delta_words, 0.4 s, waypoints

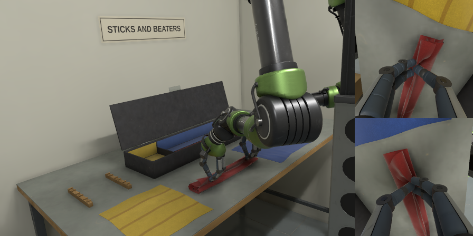R 260 447 1094, -9 99 8, 57 12 -82, 0, tips 0 -7 146, 12 2 147, -12 3 147. L 88 448 931, -8 99 9, -78 -12 61, 0, tips 0 6 145, 12 -4 147, -12 -3 146. Base. Camera 1295, -2 24 97, 100 8 0

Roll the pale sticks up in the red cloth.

R right 9 down 11 near 8 tipaway 1 cw 1t500529481i500476486m500476486 L right 7 down 11 near 10 tipaway 1 ccw 1 tipleft 1 open 1t500472482i500524487m500522487 B500500500
